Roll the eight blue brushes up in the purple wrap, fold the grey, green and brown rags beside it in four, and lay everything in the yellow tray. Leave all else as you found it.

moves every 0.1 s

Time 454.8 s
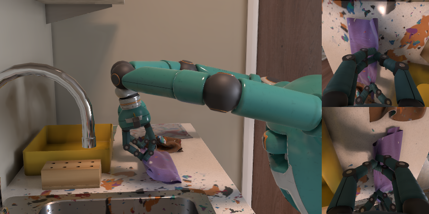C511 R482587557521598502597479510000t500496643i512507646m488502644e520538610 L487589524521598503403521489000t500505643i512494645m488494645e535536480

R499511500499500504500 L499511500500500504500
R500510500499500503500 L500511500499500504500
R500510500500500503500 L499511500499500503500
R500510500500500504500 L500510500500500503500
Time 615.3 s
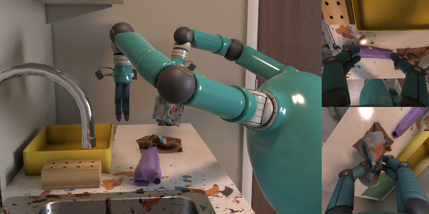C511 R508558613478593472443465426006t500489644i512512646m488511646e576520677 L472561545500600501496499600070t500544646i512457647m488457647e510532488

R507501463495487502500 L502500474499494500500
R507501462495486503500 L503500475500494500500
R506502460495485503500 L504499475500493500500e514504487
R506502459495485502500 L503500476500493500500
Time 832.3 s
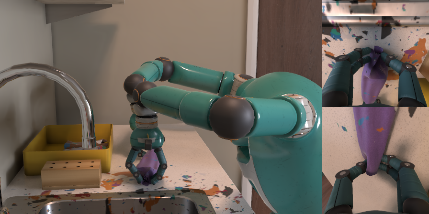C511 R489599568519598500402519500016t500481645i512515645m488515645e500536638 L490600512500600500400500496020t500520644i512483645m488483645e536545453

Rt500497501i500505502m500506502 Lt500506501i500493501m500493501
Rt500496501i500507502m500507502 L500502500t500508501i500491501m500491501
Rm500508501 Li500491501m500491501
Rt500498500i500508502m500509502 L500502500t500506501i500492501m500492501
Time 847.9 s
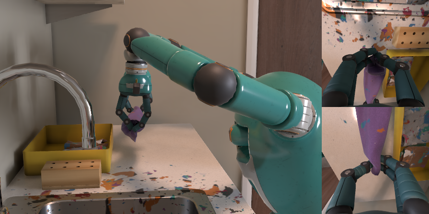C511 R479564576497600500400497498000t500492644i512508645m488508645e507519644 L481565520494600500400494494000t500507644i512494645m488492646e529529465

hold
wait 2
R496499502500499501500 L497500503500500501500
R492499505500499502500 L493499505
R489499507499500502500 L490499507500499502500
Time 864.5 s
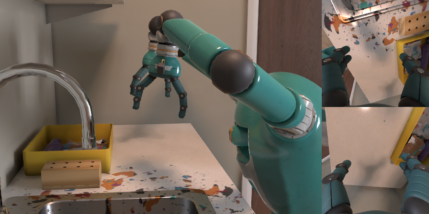C511 R490552605486599499410487459116t500433646i512566647m488566647e521515673 L499553523486599498403487520115t500566645i512435647m488435647e538522461

done
